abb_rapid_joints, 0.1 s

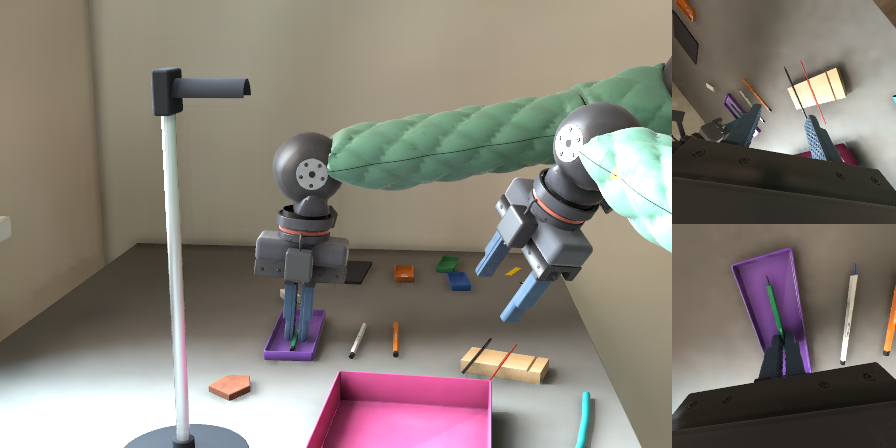R joints 64 5 -50 28 45 -77 -79, 1075 -142 16, 9 1 -100, -99 -10 -9, 6. L joints 40 16 -51 97 32 -76 87, 825 -85 100, 43 -34 -84, -42 74 -52, 60. Torso joints 790. Camera 840 884 394, 17 -96 -22, -98 -18 0
T_ROB_R: MoveAbsJ [64.0,4.9,-50.2,28.1,44.8,-77.3,-78.8], vmax, fine, tool0;
T_ROB_R: g_MoveTo 6.0;
T_ROB_L: MoveAbsJ [39.6,16.0,-50.9,96.7,31.9,-76.2,87.2], vmax, fine, tool0;
T_ROB_L: g_MoveTo 59.8;
Set_torso [790.3];

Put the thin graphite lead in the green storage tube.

T_ROB_R: g_MoveTo 0.4;
